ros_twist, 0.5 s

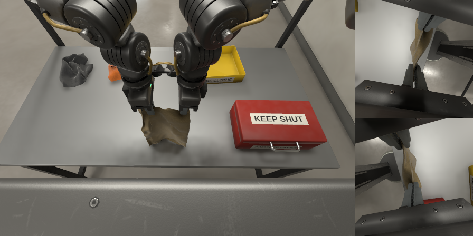R 378 -20 254, -4 9 -100, 100 0 -4, 2. L 377 81 254, -5 -9 -99, -100 0 5, 6. Base. Head 0 61. Camera 116 0 674, 48 0 -87, 0 -100 0

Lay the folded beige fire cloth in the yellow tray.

right_twist: {linear: {x: 0.110, y: 0.001, z: -0.060}, angular: {x: 0.00, y: -0.10, z: 0.00}}
right_gripper: {position: 0.000}
left_twist: {linear: {x: 0.110, y: -0.001, z: -0.061}, angular: {x: 0.00, y: -0.09, z: 0.00}}
left_gripper: {position: 0.007}
cmd_vel: {linear: {x: 0.000, y: 0.000}, angular: {z: 0.000}}
head: {pan: 0.00, tilt: 0.00}
